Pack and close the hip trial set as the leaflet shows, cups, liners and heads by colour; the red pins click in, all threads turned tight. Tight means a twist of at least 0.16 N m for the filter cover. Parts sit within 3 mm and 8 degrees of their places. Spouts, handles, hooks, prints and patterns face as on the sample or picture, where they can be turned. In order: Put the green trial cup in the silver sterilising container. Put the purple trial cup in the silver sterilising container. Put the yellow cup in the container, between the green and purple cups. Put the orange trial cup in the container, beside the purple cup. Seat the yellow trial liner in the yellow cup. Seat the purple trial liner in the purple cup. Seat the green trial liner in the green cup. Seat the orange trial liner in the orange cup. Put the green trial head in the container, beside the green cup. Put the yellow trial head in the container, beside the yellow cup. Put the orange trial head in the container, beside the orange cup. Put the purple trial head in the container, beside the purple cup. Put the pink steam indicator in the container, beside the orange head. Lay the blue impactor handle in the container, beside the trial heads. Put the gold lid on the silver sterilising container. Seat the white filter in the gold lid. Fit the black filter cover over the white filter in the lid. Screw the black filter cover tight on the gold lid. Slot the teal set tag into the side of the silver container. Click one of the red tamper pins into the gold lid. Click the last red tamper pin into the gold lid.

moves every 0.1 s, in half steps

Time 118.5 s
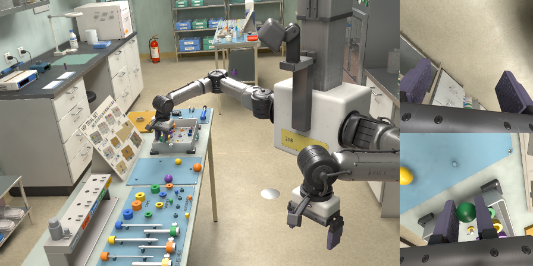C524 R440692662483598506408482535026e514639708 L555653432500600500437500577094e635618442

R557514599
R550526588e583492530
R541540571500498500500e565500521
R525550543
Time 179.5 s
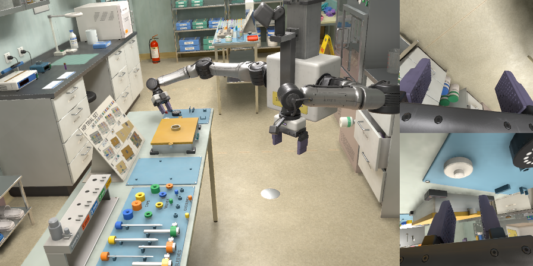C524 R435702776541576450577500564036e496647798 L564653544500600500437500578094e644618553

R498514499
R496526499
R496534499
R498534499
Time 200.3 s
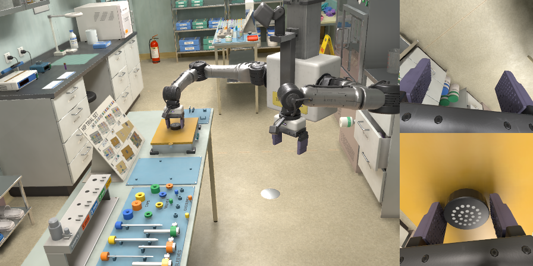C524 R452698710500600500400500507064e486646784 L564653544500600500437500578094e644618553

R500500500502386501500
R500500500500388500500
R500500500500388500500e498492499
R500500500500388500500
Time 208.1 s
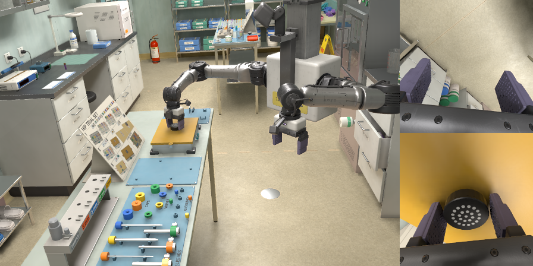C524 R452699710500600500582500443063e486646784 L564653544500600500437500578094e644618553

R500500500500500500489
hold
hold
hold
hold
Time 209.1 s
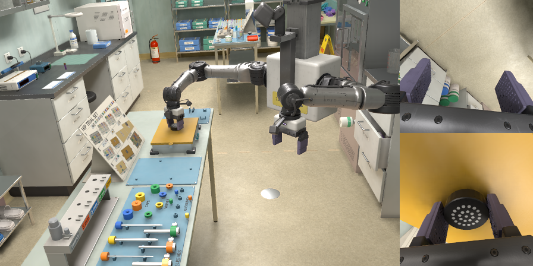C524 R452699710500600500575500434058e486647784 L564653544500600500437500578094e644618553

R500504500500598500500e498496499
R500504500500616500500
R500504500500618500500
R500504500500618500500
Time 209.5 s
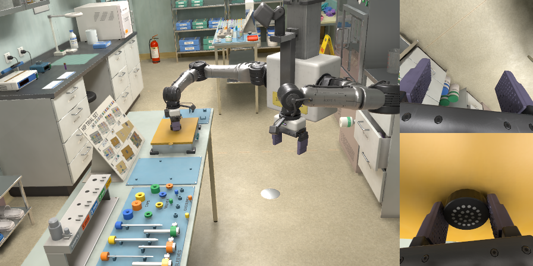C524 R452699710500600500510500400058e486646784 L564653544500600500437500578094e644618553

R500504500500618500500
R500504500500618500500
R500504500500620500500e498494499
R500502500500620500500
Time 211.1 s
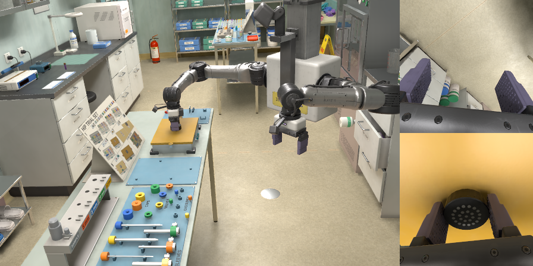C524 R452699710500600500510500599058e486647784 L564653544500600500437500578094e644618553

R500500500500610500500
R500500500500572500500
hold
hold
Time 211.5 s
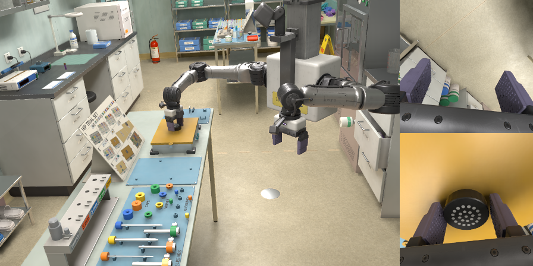C524 R452699710500600500559500581064e486648784 L564653544500600500437500578094e644618553

R500500500500500500500
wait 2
R500500500500456500500e498492499
R500500500500412500500
R499500502500390500500
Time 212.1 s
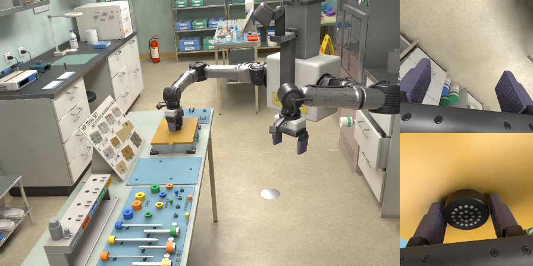C524 R452699710500600500533500594064e486647784 L564653544500600500437500578094e644618553

R500500500500390500500
R500500500500390500500
R500500500500388500500
R500500500500388500500e498492499
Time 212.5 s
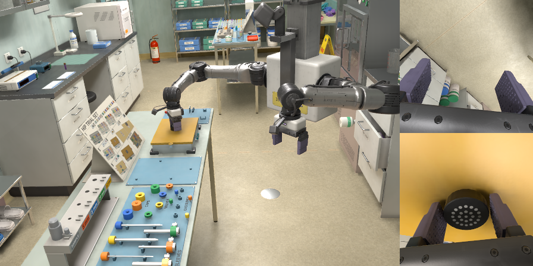C524 R452699710500600500466500594064e486647784 L564653544500600500437500578094e644618553

R500500500500390500500
R500500500500388500500
R500500500500388500500
R500500500500388500500
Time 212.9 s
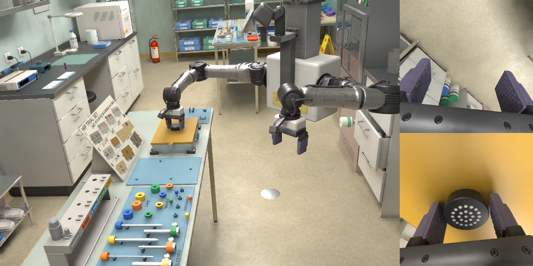C524 R452700710500600500405500532064e486647784 L564653544500600500437500578094e644618553

R500500500500390500500
R500500500502388501500
R500500500500388500500
R500500500500388500500e498494499
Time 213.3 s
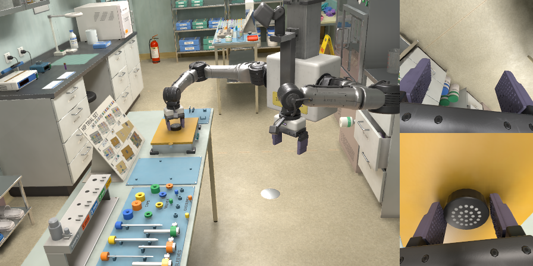C524 R452699710500600500411500455064e486647784 L564653544500600500437500578094e644618553

R500500500500390500500
R500498500500390500500
R500500500500390500500
R500502500500390500500
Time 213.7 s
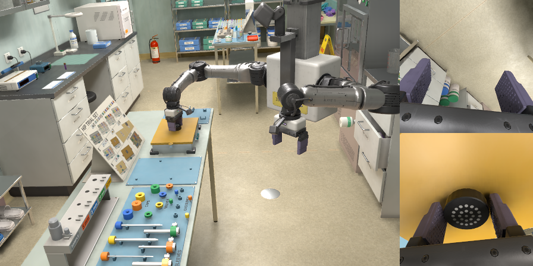C524 R452699710500600500468500405064e486647784 L564653544500600500437500578094e644618553

R500500500500388500500
R500500500500388500500
R500500500500388500500e498492499
R500500500500390500500
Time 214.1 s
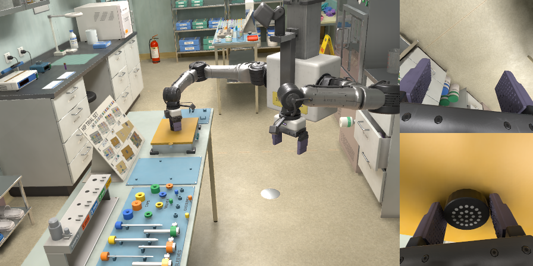C524 R452700710500600500545500411064e486646784 L564653544500600500437500578094e644618553

R500498500500396500500
R500500500500432500500
hold
hold
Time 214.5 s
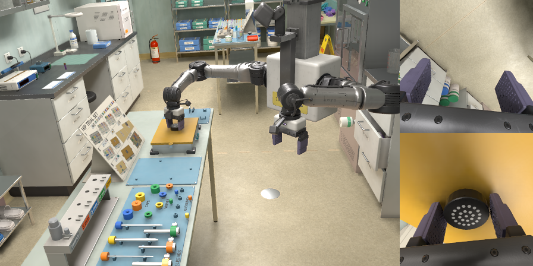C524 R452699710500600500582500443064e486646784 L564653544500600500437500578094e644618553

R500500500500500500488
hold
hold
hold
hold
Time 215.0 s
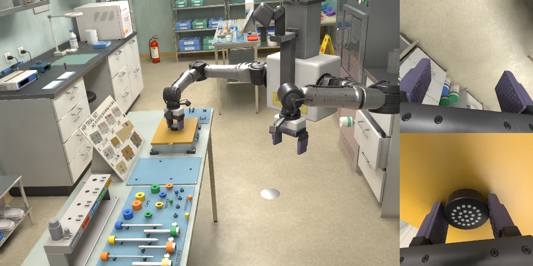C524 R452699710500600500582500443058e486646784 L564653544500600500437500578094e644618553

hold
R500502500500504500500
R500504500500516500500
R500504500500536500500
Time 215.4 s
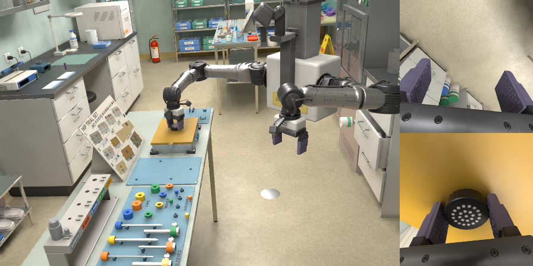C524 R452699710500600500578500437057e486646784 L564653544500600500437500578094e644618553

R500506500500570500500
R500506500500600500500
R500506500500614500500
R500506500500618500500e498496499
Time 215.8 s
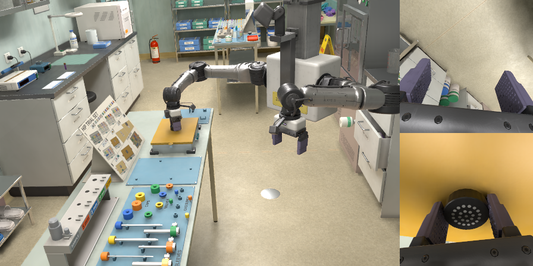C524 R452699710500600500521500402057e486647784 L564653544500600500437500578094e644618553

R500504500500618500500
R500504500500618500500
R500504500500618500500
R500504500500618500500
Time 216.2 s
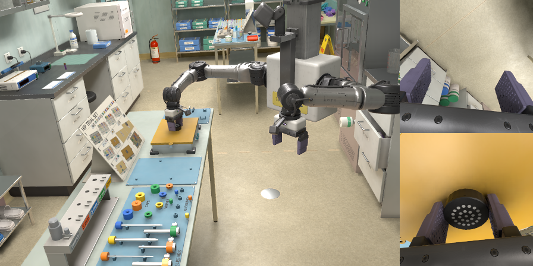C524 R452700710500600500442500419057e486646784 L564653544500600500437500578094e644618553

R500504500500620500500
R500504500500618500500
R500504500500618500500e498494499
R500504500500620500500
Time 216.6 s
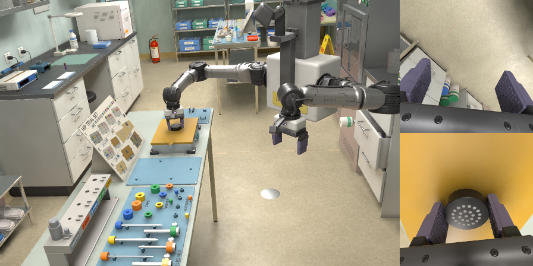C524 R452700710500600500401500488057e486647784 L564653544500600500437500578094e644618553

R500504500500620500500
R500504500502618501500
R500502500502618501500
R500502500500618500500
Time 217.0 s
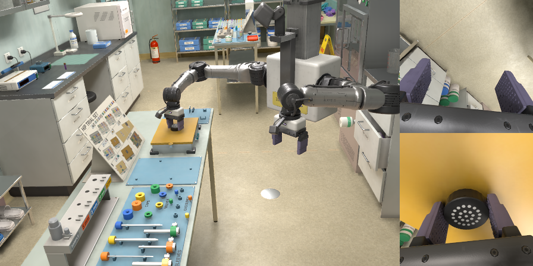C524 R452700710500600500425500566058e486647784 L564653544500600500437500578094e644618553

R500502500500618500500
R500502500502618501500
R500502500502618501500e498494499
R500502500500618500500
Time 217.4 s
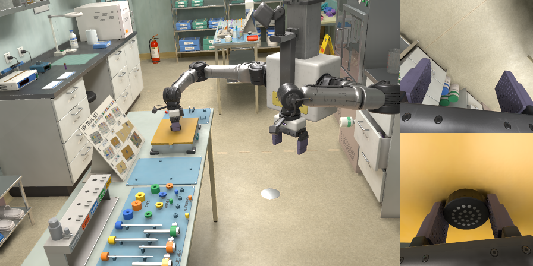C524 R452700710500600500498500600057e486647784 L564653544500600500437500578094e644618553

R500502500500616500500
R499502502502618501500
R500502500500618500500
R500502500500612500500
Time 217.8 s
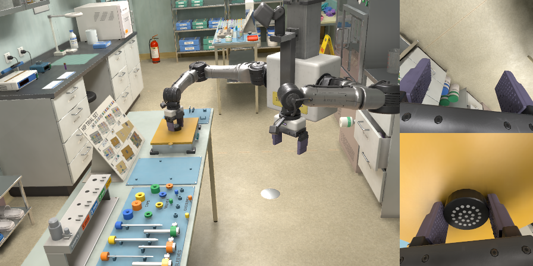C524 R452700710500600500564500577058e486647784 L564653544500600500437500578094e644618553

R500500500500574500500
R499500502500532500500
hold
hold
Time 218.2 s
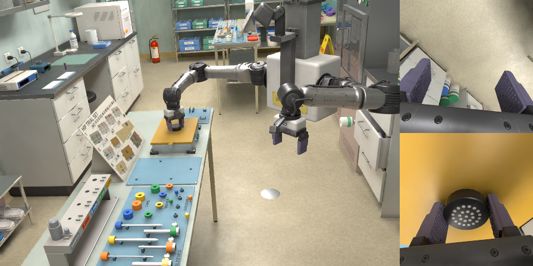C524 R452700710500600500585500553058e486648784 L564653544500600500437500578094e644618553

hold
hold
hold
hold
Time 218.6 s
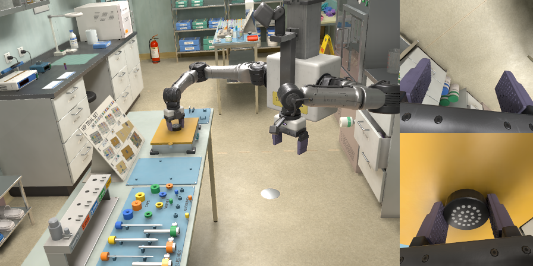C524 R452700710500600500585500553057e486648784 L564653544500600500437500578094e644618553

hold
hold
hold
hold
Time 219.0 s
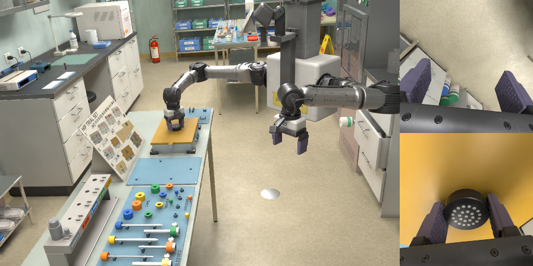C524 R452700710500600500585500553057e486648784 L564653544500600500437500578094e644618553

hold
hold
hold
hold
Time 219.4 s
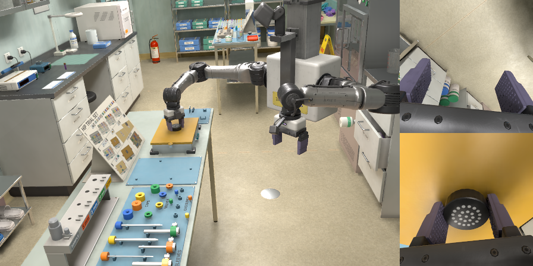C524 R452700710500600500585500553057e486648784 L564653544500600500437500578094e644618553

hold
hold
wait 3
R499500502500504500510
R499500502500504500507
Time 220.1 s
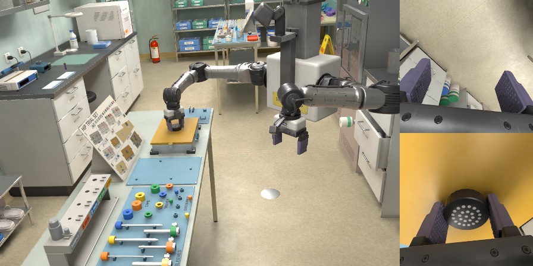C524 R452700710500600500585500553058e486648784 L564653544500600500437500578094e644618553

hold
hold
hold
hold
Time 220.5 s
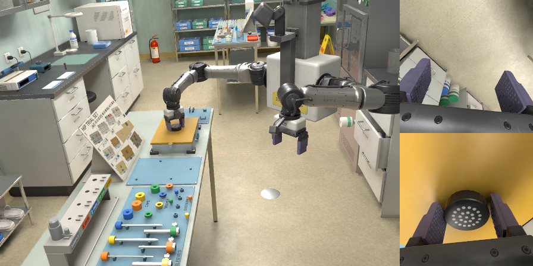C524 R452700710500600500586500552064e486648784 L564653544500600500437500578094e644618553

R501498498500500500500
R501482498
R500462500
R504448524500492500500
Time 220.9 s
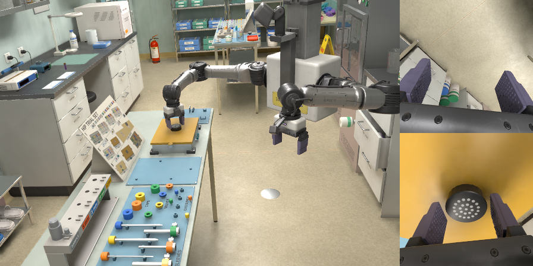C524 R452695710500600500585500552064e486647785 L564653544500600500437500578094e644618553

R510444554500484500500
R516458586500476500500
R521476606500470500500
R523490616500468500500
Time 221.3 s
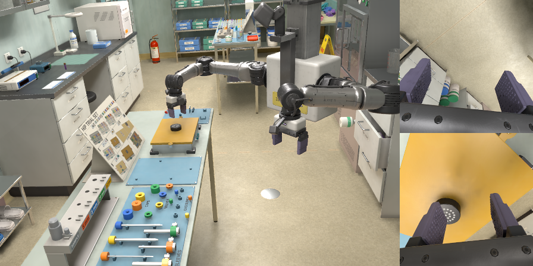C524 R456688728500600500574500567064e495643797 L564653544500600500437500578094e644618553

R522496617500466500500
R522500617501466498500
R522500617501466498500e584492567
R522500617500466500500e587498561
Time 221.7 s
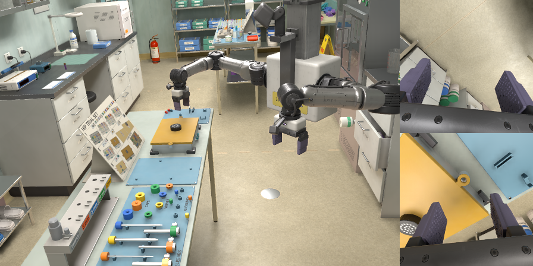C524 R461687753500600500556500583064e512640812 L564653544500600500437500578094e644618553

R522500617500466500500
R522502617500466500500
R522504617501466498500
R523510616500466500500
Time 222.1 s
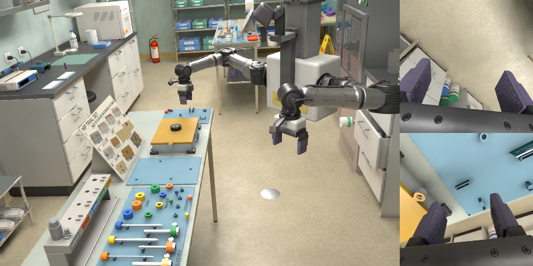C524 R465688774500600499537500593064e531639822 L564653544500600500437500578094e644618553

R522518614502468501500
R521528606502470501500e562498519
R518538596501472498500e548504513
R513544574500478500500e538506510
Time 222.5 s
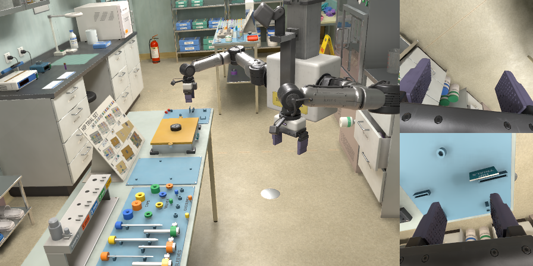C524 R470694798501600500515500599064e544638827 L564653544500600500437500578094e644618553

R509544553500484500500e523506506
R505536532502490501500
R503528518
R502514507500498500500
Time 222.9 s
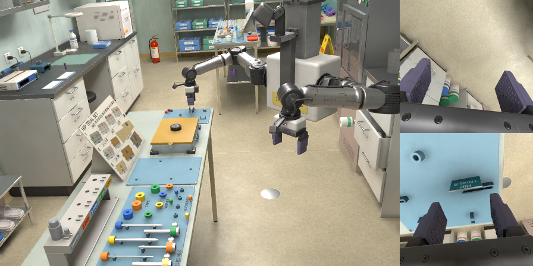C524 R471701804500600500509500600064e548639827 L564653544500600500437500578094e644618553

hold
hold
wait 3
R498500499
hold
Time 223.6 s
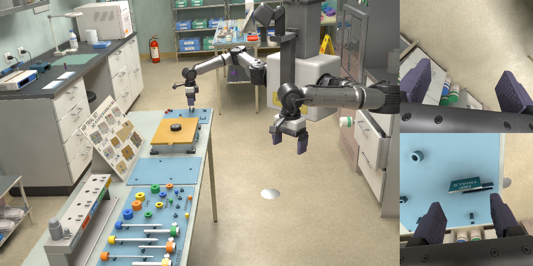C524 R471701804500600500508500600064e548639827 L564653544500600500437500578094e644618553

hold
hold
R500512500
R500526500
R500536500
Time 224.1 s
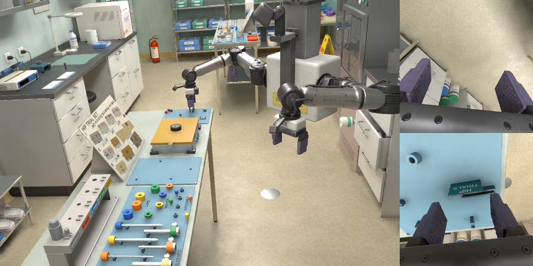C524 R471705804500600500508500600064e547640827 L564653544500600500437500578094e644618553

R499534502
R499526502
R502518501
hold
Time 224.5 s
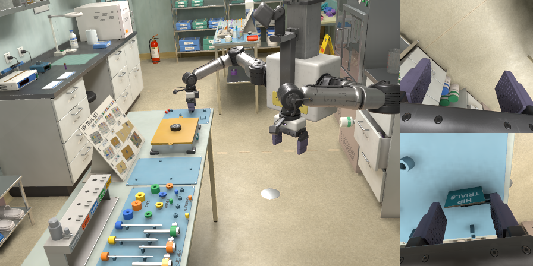C524 R471710804500600500508500600064e546640827 L564653544500600500437500578094e644618553

R500504500
hold
R498500499500500500474
hold
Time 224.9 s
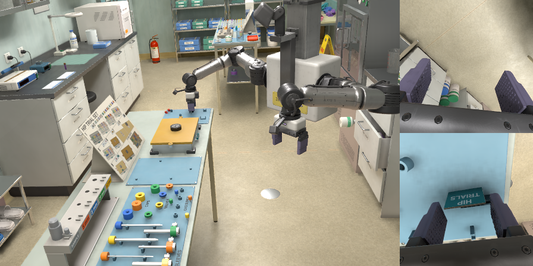C524 R470710804500600500508500600064e545640827 L564653544500600500437500578094e644618553

hold
hold
hold
hold
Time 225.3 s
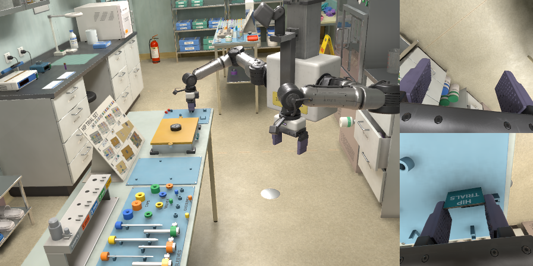C524 R470710804500600500508500600049e545640827 L564653544500600500437500578094e644618553

hold
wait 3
R501480498
R501456496e509500502
R503432480e513498503
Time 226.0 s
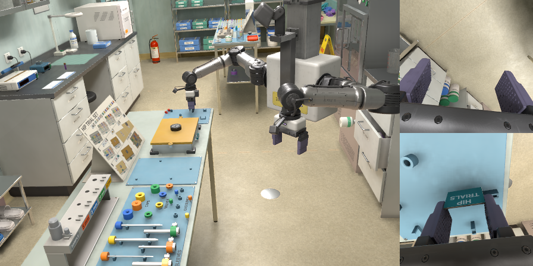C524 R471706803500600500508500600049e546640827 L564653544500600500437500578094e644618553

R505418458
R510424429
R514440406498500499500
R515462392496500499500e468504492
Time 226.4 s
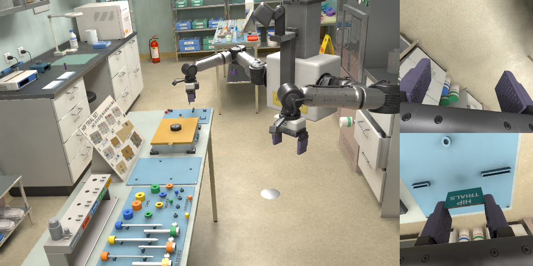C524 R472691791500600500508500600049e546638827 L564653544500600500437500578094e644618553

R517478386e456510488
R517490383496500499500
R518496381496502499500
R517500383496502499500
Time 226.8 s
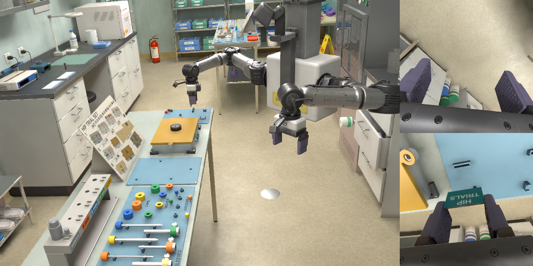C524 R475688770500600498508502600049e536639824 L564653544500600500437500578094e644618553

R517502383496500499500
R517500383496500499500
R518500381
R517502383497500500500
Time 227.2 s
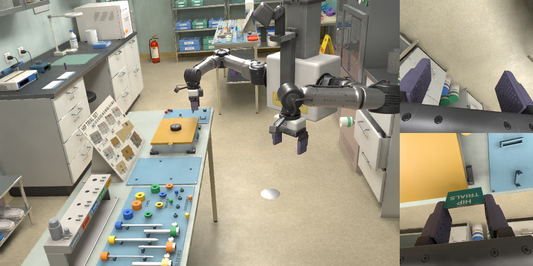C524 R479688743500600495509505599049e519640816 L564653544500600500437500578094e644618553

R517504383496500499500
R517508383496500499500
R517514386
R514526396496500502500
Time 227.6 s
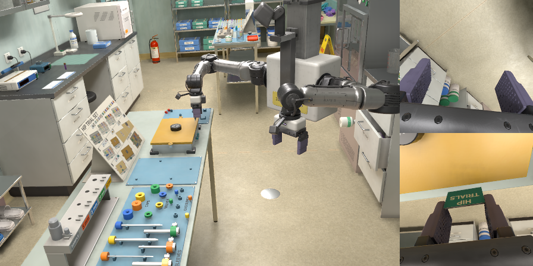C524 R482689722501600494509506599049e500643802 L564653544500600500437500578094e644618553

R513538413
R508550448
R503554480e483510479
R500544500e497500495
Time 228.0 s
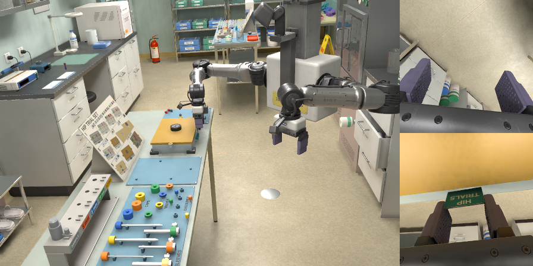C524 R484699706500600492509508599049e491646792 L564653544500600500437500578094e644618553

R500528503e500502500
R499512502
hold
hold
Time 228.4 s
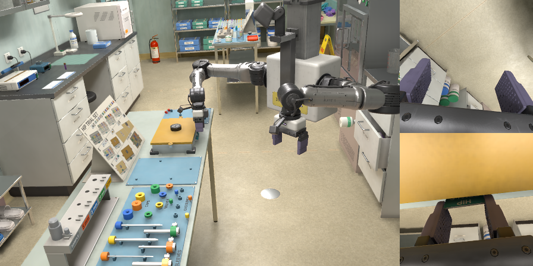C524 R484703707500600492509508599049e491647791 L564653544500600500437500578094e644618553

hold
R500500500
hold
R500504500
R499508502501500506500
R499512502499500507500
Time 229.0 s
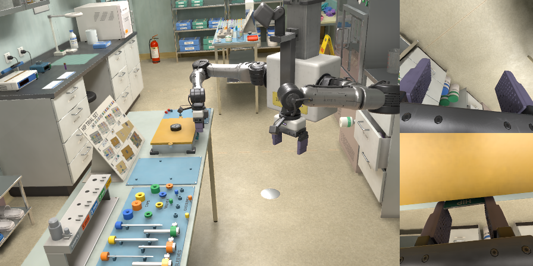C524 R484704707498600492509508599049e491647791 L564653544500600500437500578094e644618553

R500514500
R500512503502500501500
R499506507
hold
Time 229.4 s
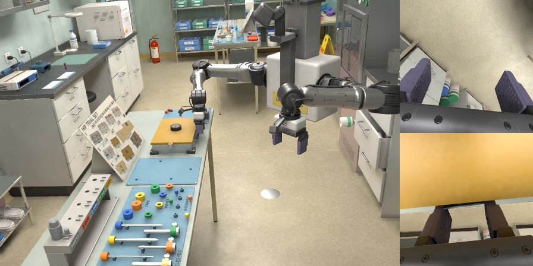C524 R484706708497600492509508599049e491647792 L564653544500600500437500578094e644618553

R500500503506500499500
R498502499510500500500
R500506497513500500500
R500506497508500499500
